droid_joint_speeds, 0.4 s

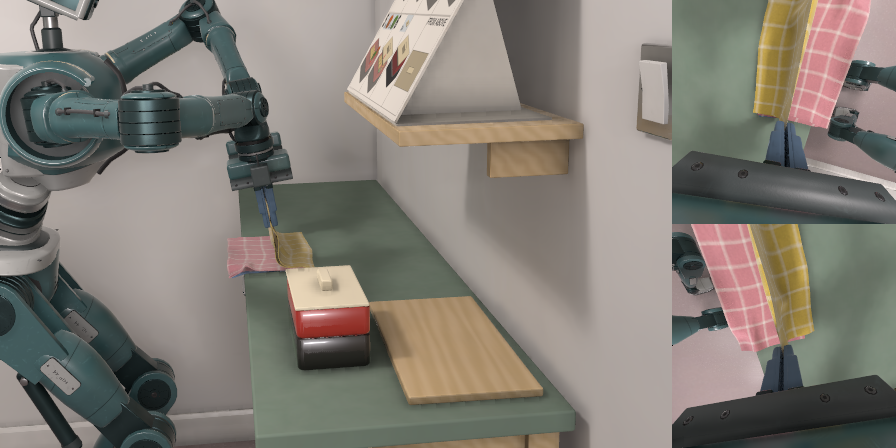R joints 96 60 -97 123 -95 79 -24, 412 -218 899, 16 6 -98, 99 -5 16, 2. L joints 121 11 -124 106 -74 53 -10, 421 5 901, 15 -8 -99, -99 5 -15, 2. Torso joints 332. Base. Camera 278 -1784 1281, 16 96 -24, 99 -17 -2

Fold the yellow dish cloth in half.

[-0.12, 0.12, -0.09, 0.30, -0.36, -0.11, 0.24, 1.00, 0.05, -0.09, -0.13, 0.30, -0.39, -0.23, 0.51, 1.00, 0.000, 0.000, 0.000, 0.000]
